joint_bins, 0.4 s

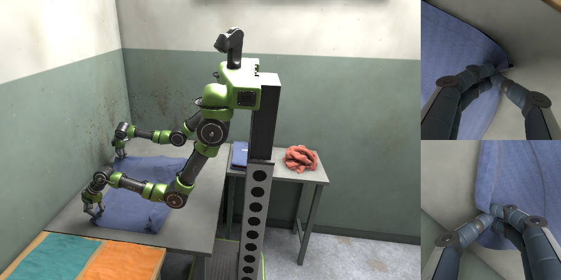R joints -2 38 61 -23 -66 -143, 752 -233 878, 1 0 -100, -85 53 -1, 0, tips 0 -5 146, 12 6 147, -12 6 147. L joints 1 19 87 -13 -68 -160, 650 252 850, 1 0 -100, 94 34 1, 0, tips 0 8 145, 12 -4 147, -12 -4 147. Torso joints 613. Base. Camera -32 1111 1760, 13 -88 -46, -99 -15 2

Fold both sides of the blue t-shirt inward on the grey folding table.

128 115 164 131 111 121 0 128 128 128 128 128 128 128 128 128 128 123 140 128 126 127 0 128 128 128 128 128 128 128 128 128 128 128 128 128
